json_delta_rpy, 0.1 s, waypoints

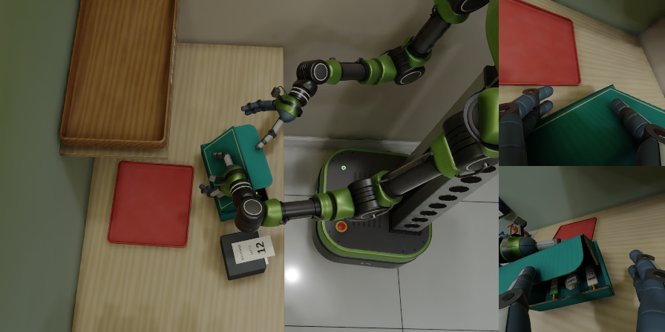R 578 85 1015, 79 43 -44, 32 -90 -31, 126, tips 0 -76 145, 12 74 147, -12 74 147. L 688 215 945, 61 -40 -68, -17 -91 39, 81, tips 0 50 145, 12 -48 146, -12 -48 147. Base. Camera 606 783 2468, -2 -37 -93, -99 -10 6

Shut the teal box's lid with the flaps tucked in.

{"right": {"position": {"x": -11.2, "y": 4.7, "z": -6.1}, "rotation": {"roll": -13.1, "pitch": 3.5, "yaw": -0.3}, "thumb": {"thumb_x": 0.0, "thumb_y": -0.2, "thumb_z": -0.1}, "index": {"index_x": 0.0, "index_y": 0.0, "index_z": 0.2}, "middle": {"middle_x": 0.0, "middle_y": -0.1, "middle_z": 0.1}}, "left": {"position": {"x": -1.5, "y": -0.4, "z": -2.5}, "rotation": {"roll": 0.5, "pitch": -0.6, "yaw": -0.2}, "grip": 0.63, "thumb": {"thumb_x": 0.0, "thumb_y": -1.9, "thumb_z": 1.0}, "index": {"index_x": 0.0, "index_y": -0.5, "index_z": 0.0}, "middle": {"middle_x": 0.0, "middle_y": 0.4, "middle_z": -0.8}}, "base": {"forward": 0.3, "left": 0.4, "turn_left": 0.0}}
